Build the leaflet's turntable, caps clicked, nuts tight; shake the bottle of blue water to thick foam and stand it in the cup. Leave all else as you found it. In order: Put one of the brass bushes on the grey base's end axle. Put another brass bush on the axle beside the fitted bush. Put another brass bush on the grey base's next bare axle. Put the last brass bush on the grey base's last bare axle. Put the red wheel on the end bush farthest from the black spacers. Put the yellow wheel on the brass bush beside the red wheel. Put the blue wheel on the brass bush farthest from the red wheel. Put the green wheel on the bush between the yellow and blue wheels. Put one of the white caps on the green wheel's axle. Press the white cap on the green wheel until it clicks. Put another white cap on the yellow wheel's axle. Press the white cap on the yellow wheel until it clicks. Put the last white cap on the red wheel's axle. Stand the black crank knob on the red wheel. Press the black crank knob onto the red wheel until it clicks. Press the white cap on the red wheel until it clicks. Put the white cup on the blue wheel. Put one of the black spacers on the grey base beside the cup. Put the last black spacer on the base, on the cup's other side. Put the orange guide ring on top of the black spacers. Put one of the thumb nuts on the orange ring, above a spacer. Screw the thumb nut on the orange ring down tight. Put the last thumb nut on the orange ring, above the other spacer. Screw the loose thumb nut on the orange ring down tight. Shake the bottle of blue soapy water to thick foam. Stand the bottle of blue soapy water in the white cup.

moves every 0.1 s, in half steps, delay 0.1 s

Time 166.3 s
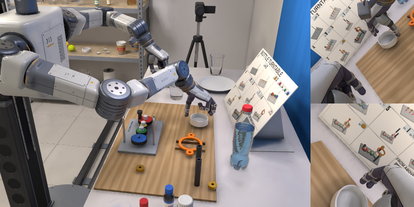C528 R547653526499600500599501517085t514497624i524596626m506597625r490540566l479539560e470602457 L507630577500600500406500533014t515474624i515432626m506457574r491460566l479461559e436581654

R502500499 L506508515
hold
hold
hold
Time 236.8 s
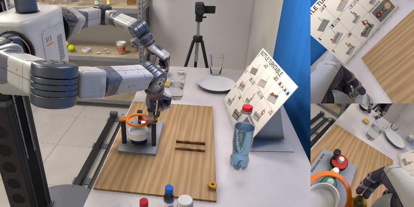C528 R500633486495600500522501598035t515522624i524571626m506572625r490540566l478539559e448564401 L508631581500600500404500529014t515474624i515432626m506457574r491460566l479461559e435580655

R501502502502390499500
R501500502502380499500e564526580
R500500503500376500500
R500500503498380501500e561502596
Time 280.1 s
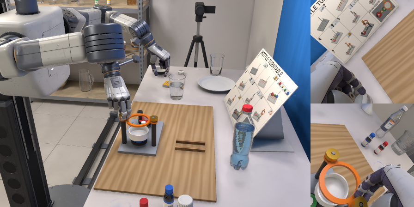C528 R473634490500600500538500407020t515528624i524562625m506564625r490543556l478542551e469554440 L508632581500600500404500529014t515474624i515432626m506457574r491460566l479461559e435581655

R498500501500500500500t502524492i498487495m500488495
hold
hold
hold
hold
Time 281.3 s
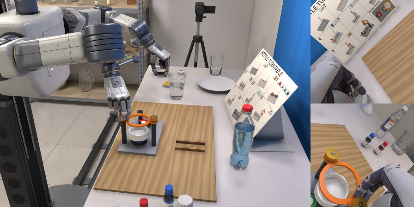C528 R473634490500600500540500408020t515528624i524562625m506564625r490543556l478542551e469554440 L508632581500600500404500529014t515474624i515432626m506457574r491460566l479461559e435581655

R499498498500428500500t500497500i500503500m501504500
R499498498500400500500t499494500i500507500m500506500r500500501l500500501e473470448
R499498498500386500500t499494500i499508500m500506500r500500503l500499503
R500500500500378500500t499496500r500499503l501497504e443468403
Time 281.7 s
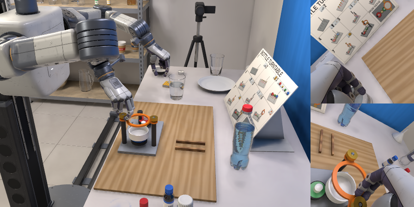C528 R473633490500600500582500443030t515524624i524568625m507569625r490543556l478541551e466551434 L508631581500600500404500529014t515474624i515432626m506457574r491460566l479461559e435581655

R500500500502376499500t500499500i500502500r500498507l501498505e425476387
R500500500502374499500t500501500r500499504l500499503
R499498498500376500500r500500504l500500502e407480397
R499498498500384500500r500500502l500500502e419464435
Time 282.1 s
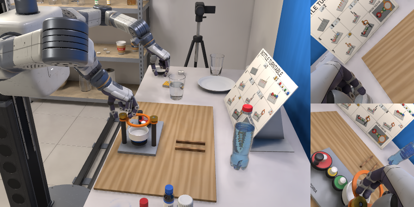C528 R472634490500600499597500526036t515521624i524572625m506572625r490541563l478539556e453546413 L508631581500600500404500529014t515474624i515432626m506457574r491460566l479461559e435581655

R500498500503394500500
R503500500503416500500r500500502e472428520
R506498501503446500500r500500502l500500502
R504498499501468502500r500499501e500456532
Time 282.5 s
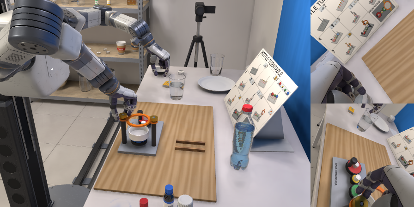C528 R472634490500600500559500581035t515522624i524572625m506572625r490541565l478539558e441535407 L508631581500600500404500528014t515474624i515432626m506457574r491460566l479461559e435581655

R502498499501476502500r500499501e500482514
R502500499500478500500e501494504
R502502499500476500500e501500502
R502500499500476500500e501510494
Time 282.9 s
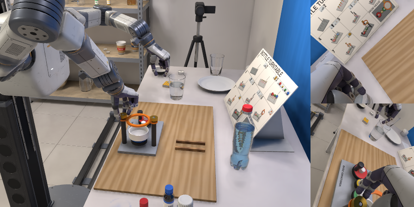C528 R472633490500600500544500590035t515522624i524572625m506572625r490540566l478539560e441530412 L508632581500600500404500529014t515474624i515432626m506457574r491460566l479461559e435581655

R501500502502476499500e499526478
R498500501502476499500
R500500500500476500500
R500500500500468500500e497586448
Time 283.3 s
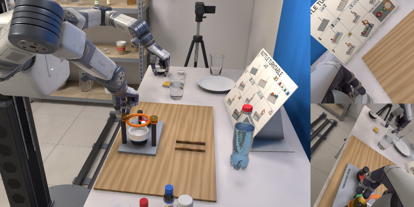C528 R473633490500600501528499596035t515522624i524572625m506572625r490540566l478539560e441535407 L508632581500600500404500529014t515474624i515432626m506457574r491460566l479461559e435581655

R500500500500448500500e502616452
R499500498500430500500e512618469
R500500497500418500500
R502500499500400500500
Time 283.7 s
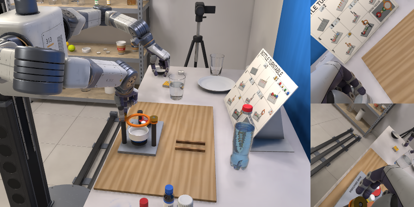C528 R473633490500600500490500600035t515522624i524572625m506572625r490540566l478539560e442555398 L508631581500600500404500528014t515474624i515432626m506457574r491460566l479461559e435581655

R501500502500384500500e568538557
R500500503500376500500
R500500503500380500500e573508586
R500502500500396500500
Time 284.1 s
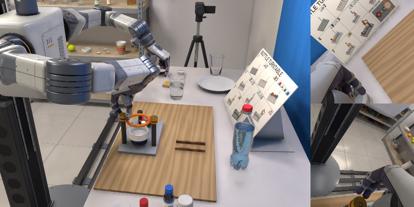C528 R473633490500600501422499563035t515522624i524572625m506572625r490540566l478539560e454565408 L508632581500600500404500528014t515474624i515432626m506457574r491460566l479461559e435581655

R500500500497422500500
R500500500497458500500
R502500499
R500502497500498500500
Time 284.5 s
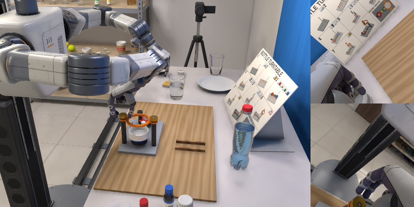C528 R473633490499600500402499522035t515522624i524572625m506572625r490540566l478539560e462566419 L508632581500600500404500529014t515474624i515432626m506457574r491460566l479461559e435581655

hold
R500500500t500501500i500498500m500499500
Rt500505500i500495500m500495500
Ri500495500
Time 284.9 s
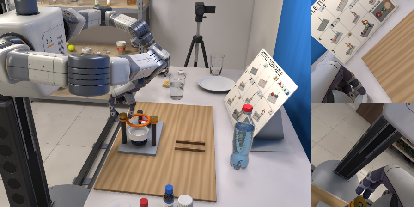C528 R473633490499600500402499521034t515522624i524571625m506571625r490540566l478539560e462566420 L508631581500600500404500529014t515474624i515432626m506457574r491460566l479461559e435581655

R500500500499502498500t500504500i500495500m500495500
R500500500500504500500t500504500i500495500m500495500
R500500500500512500500t500499500i500495500m500495500
R500500500500522500500i499494500m500495500e491494487
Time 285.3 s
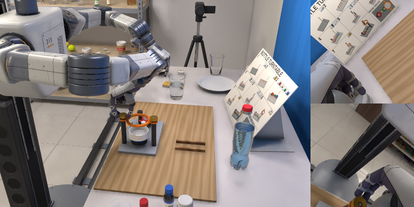C528 R473633490499600500403499523024t515526625i524564626m506565625r490540566l478539560e462566419 L508631581500600500404500529014t515474624i515432626m506457574r491460566l479461559e435581655

R500500500500546500500t500506499i499497499m500498499
R502500499500578500500t501517496i498493498m499494497r500500497l501500498
R502502499500604500500t502526492i498489496m499489495e442494426
R502500499502616499500t502525491i498488495m499488494r500500497l501501497
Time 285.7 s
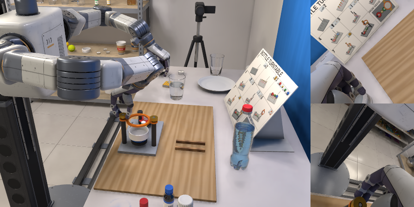C528 R473633490499600500420500560021t515528624i524563626m506564625r490540565l479539559e458566413 L508631581500600500404500529014t515474624i515432626m506457574r491460566l479461559e435581655

R500500500502616499500t502525492i498486495m500486495r500500497l501500497e429472431
R500500500500616500500t502524492m500486494r500500497e434454449
R501500502500594500500r500500497l500500498e452440470
R500500500502556499500r500500497l500500498
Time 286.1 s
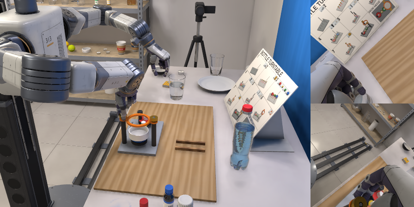C528 R472634490499600500488500599019t514529624i524562625m507564625r491540561l479539555e444560399 L508632581500600500404500529014t515474624i515432626m506457574r491460566l479461559e435580655

R502500499502528499500
R502500499500516500500t504525491r500501497l500501498
R502500499500514500500e496478505
R502500499500516500500
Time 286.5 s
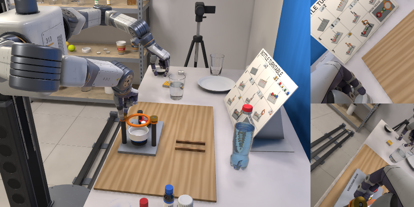C528 R472633490500600501509499600019t514529624i524562625m507564625r491540558l479540553e441554398 L508631581500600500404500528014t515474624i515432626m506457574r491460566l479461559e435581655

R502500499500516500500m498486494r499501499l500501499
R500500500500516500500
R500500500500514500500
R502500499500514500500r500501499l500501499
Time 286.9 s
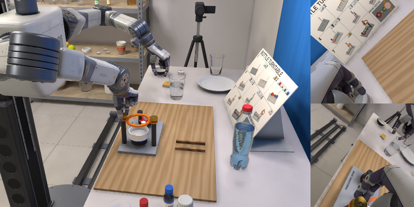C528 R472634490500600501520499598019t515529624i524562625m506564625r490541557l478541552e440549399 L508631581500600500404500529014t515474624i515432626m506457574r491460566l479461559e435581655

R502500499500516500500
R502500499499516498500
R502500499500516500500e500484507
R502500499498516501500e500492503
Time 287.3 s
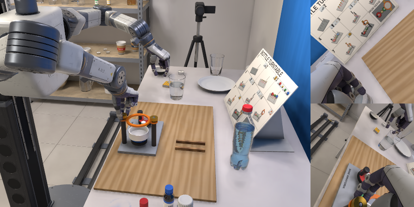C528 R472634490500600500530499595019t515529624i524562625m506564625r490542556l478542551e440545401 L508631581500600500404500529014t515474624i515432626m506457574r491460566l479461559e435581655

R502500499500516500500
R500500500500522500500e496512491
R499500498500536500500e492542479
R499500498500548500500e492570471
